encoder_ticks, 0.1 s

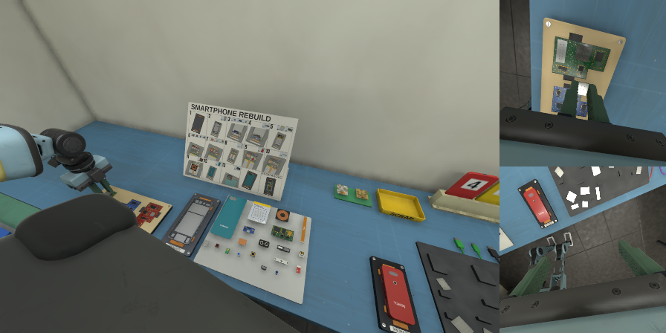R joints 21 117 14 124 120 -86 36, 335 -384 1142, 0 0 -100, 0 -100 0, 110. L joints 93 105 -96 94 93 -68 87, 265 671 887, 0 0 -100, 99 16 0, 16. Torso joints 459. Base. Head 29 43. Camera 154 40 1381, 64 35 -68, 48 -88 0
2288,3381,2204,3463,3416,1068,2462,110,3107,3238,961,3112,3105,1278,3039,16,459,0,0,2048,2374,2537

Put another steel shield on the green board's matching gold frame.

2288,3380,2203,3462,3415,1068,2460,110,3107,3238,961,3113,3103,1277,3041,12,459,-1,7,2051,2373,2537
